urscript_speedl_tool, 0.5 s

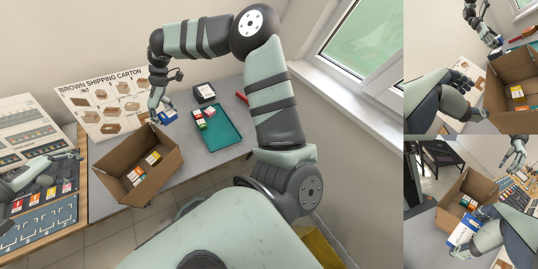R -132 406 332, 36 93 -11, -72 20 -66, 59, tips 13 2 105, 18 74 106, 3 75 105, -11 75 102. L -374 393 121, 31 91 28, -16 34 -93, 48, tips 12 -9 105, 17 -69 105, 4 -69 105, -10 -71 102. Base. Head -32 58. Camera 663, 0 85 52, 100 0 0

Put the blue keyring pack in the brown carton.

speedl(in_tool([0.070, 0.247, 0.009, -0.10, -0.39, -0.08]), a=5) # right
rq_move(114) # right
set_thumb([0.000, 0.000, 0.000]) # right
set_index([0.000, 0.000, 0.000]) # right
set_middle([0.000, 0.000, 0.000]) # right
set_ring([0.000, 0.000, 0.000]) # right
speedl(in_tool([0.001, 0.000, 0.000, 0.00, 0.00, 0.00]), a=5) # left
rq_move(101) # left
set_thumb([0.000, 0.000, 0.000]) # left
set_index([0.000, 0.000, 0.000]) # left
set_middle([0.000, 0.000, 0.000]) # left
set_ring([0.000, 0.000, 0.000]) # left
set_base([0.000, 0.000, 0.000])
set_head([0.00, 0.00])
